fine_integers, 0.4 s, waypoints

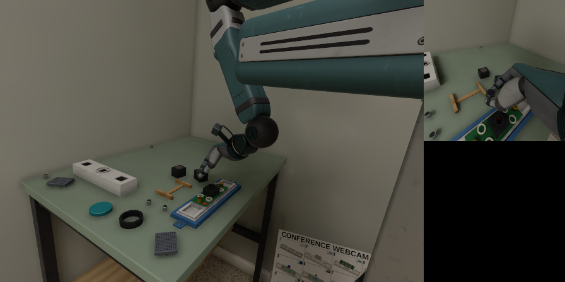R 395 67 872, 30 48 -82, 85 -52 1, 8, tips 15 31 124, 15 62 125, 7 45 63. Base. Camera -107 387 1133, 79 -55 -26, -55 -83 8
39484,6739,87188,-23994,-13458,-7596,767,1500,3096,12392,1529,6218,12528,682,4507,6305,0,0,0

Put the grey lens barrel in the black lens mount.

34479,5764,87044,-24011,-13431,-7598,0,1605,4326,12023,1731,4916,12128,680,4514,6304,1,0,12
